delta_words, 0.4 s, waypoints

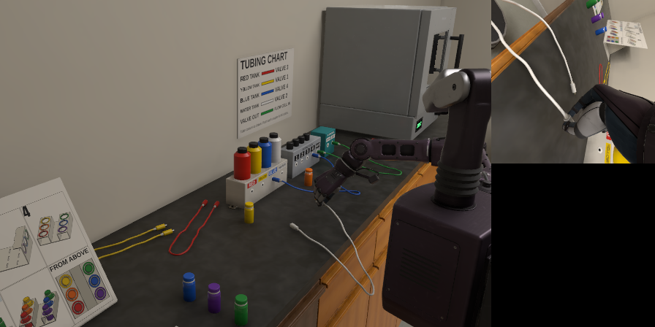R 232 591 1261, -16 87 47, -81 16 -56, 3, tips 13 28 104, 13 50 105, 6 37 55, -8 35 49, -18 34 44. Base. Camera 653, 0 35 94, 100 -1 0

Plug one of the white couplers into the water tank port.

R left 1 close 3t501506498i501493498m500501499r500499500l500500500 B534397559
